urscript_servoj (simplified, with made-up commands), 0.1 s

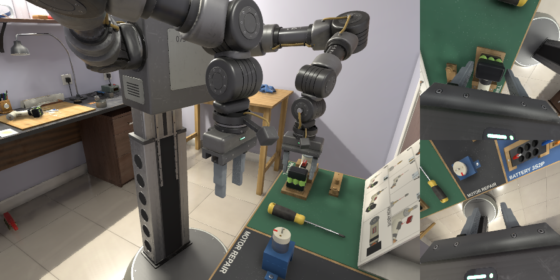R joints 112 31 -113 119 -71 11 -9, 462 -214 1009, 0 0 -100, 9 -100 0, 46. L joints 99 18 -123 116 -59 -5 -72, 436 151 881, 0 0 -100, -97 -25 0, 70. Torso joints 763. Base. Camera 744 -547 1291, -65 65 -39, 70 71 1
right: servoj([1.9506, 0.5349, -1.9750, 2.0838, -1.2373, 0.1856, -0.1516])
right: rq_move(148)
left: servoj([1.7193, 0.3152, -2.1383, 2.0235, -1.0365, -0.0912, -1.2499])
left: rq_move(92)
set_torso([0.763])
set_base([0.000, 0.000, 0.0000])

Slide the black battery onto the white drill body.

right: servoj([1.9503, 0.5356, -1.9751, 2.0849, -1.2371, 0.1849, -0.1512])
left: servoj([1.7442, 0.3195, -2.1262, 2.0406, -1.0475, -0.0701, -1.2367])
